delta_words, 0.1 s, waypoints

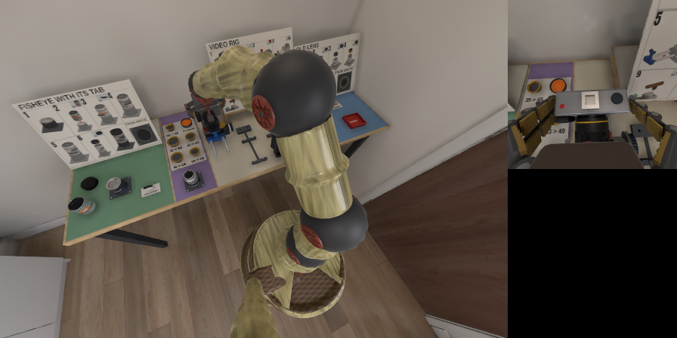R -221 574 641, -20 83 51, 93 0 37, 132. Base. Camera 713, 0 87 49, 100 0 0

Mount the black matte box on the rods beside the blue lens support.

R right 7 up 27 near 17 tipaway 0 open 1
